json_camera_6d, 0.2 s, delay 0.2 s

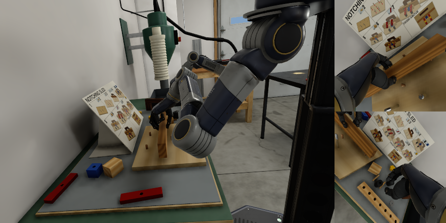R 67 -94 1041, 11 94 33, -96 19 -23, 18, tips 15 30 124, 23 64 125, 6 64 125, -10 40 66, -21 39 59. L -20 65 771, 8 94 33, 100 -7 -5, 25, tips 16 -27 124, 23 -67 125, 5 -67 125, -10 -43 56, -22 -42 51. Base. Camera 417, -11 -94 -33
{"right": {"position": [0.067, -0.094, 1.041], "rotation": [0.274, 0.291, -0.917, -0.956, 0.189, -0.225], "gripper": 0.018, "thumb": [0.015, 0.030, 0.124], "index": [0.023, 0.064, 0.125], "middle": [0.006, 0.064, 0.125], "ring": [-0.010, 0.040, 0.066], "little": [-0.021, 0.039, 0.059]}, "left": {"position": [-0.020, 0.065, 0.771], "rotation": [0.023, -0.332, 0.943, 0.996, -0.071, -0.049], "gripper": 0.025, "thumb": [0.016, -0.027, 0.124], "index": [0.023, -0.067, 0.125], "middle": [0.005, -0.067, 0.125], "ring": [-0.010, -0.043, 0.056], "little": [-0.022, -0.042, 0.051]}, "base": [0.000, 0.000, 0.000]}

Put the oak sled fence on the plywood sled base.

{"right": {"position": [0.068, -0.094, 1.041], "rotation": [0.274, 0.292, -0.916, -0.956, 0.190, -0.225], "gripper": 0.018, "thumb": [0.015, 0.031, 0.124], "index": [0.023, 0.064, 0.125], "middle": [0.006, 0.064, 0.125], "ring": [-0.010, 0.040, 0.066], "little": [-0.022, 0.040, 0.059]}, "left": {"position": [-0.019, 0.071, 0.773], "rotation": [0.022, -0.332, 0.943, 0.996, -0.071, -0.049], "gripper": 0.010, "thumb": [0.017, -0.048, 0.117], "index": [0.022, -0.058, 0.122], "middle": [0.005, -0.056, 0.121], "ring": [-0.011, -0.043, 0.056], "little": [-0.021, -0.041, 0.051]}, "base": [0.000, 0.000, 0.000]}
